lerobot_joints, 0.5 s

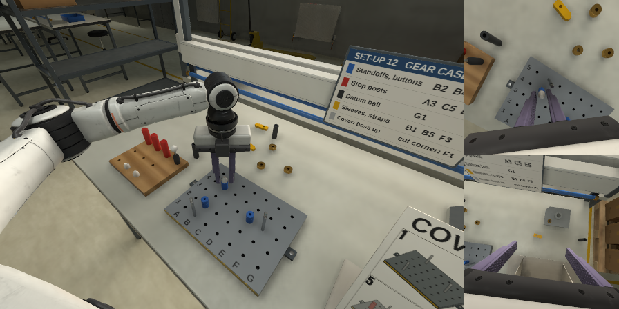R joints 124 64 -91 110 -81 105 -117, 438 -334 309, 28 -9 -95, -31 -95 0, 128. L joints 76 38 -75 93 79 -96 75, 495 191 64, 0 0 -100, 38 -93 0, 26. Torso joints 374. Base. Camera 148 31 499, 69 27 -67, 37 -93 0
{"right_j1.pos": 124.2, "right_j2.pos": 63.9, "right_j3.pos": -90.9, "right_j4.pos": 109.7, "right_j5.pos": -81.2, "right_j6.pos": 105.3, "right_j7.pos": -116.8, "right_grip.pos": 100, "left_j1.pos": 76.0, "left_j2.pos": 38.3, "left_j3.pos": -75.0, "left_j4.pos": 93.3, "left_j5.pos": 79.5, "left_j6.pos": -96.5, "left_j7.pos": 75.2, "left_grip.pos": 21, "t1.pos": 373.6, "forward.pos": 0.0, "left.pos": 0.0, "turn_left.pos": 0.0}

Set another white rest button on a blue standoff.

{"right_j1.pos": 124.2, "right_j2.pos": 63.9, "right_j3.pos": -90.9, "right_j4.pos": 109.7, "right_j5.pos": -81.2, "right_j6.pos": 105.3, "right_j7.pos": -116.7, "right_grip.pos": 100, "left_j1.pos": 77.9, "left_j2.pos": 38.6, "left_j3.pos": -73.7, "left_j4.pos": 93.8, "left_j5.pos": 81.2, "left_j6.pos": -99.0, "left_j7.pos": 75.5, "left_grip.pos": 27, "t1.pos": 373.6, "forward.pos": 0.1, "left.pos": 0.0, "turn_left.pos": 0.0}
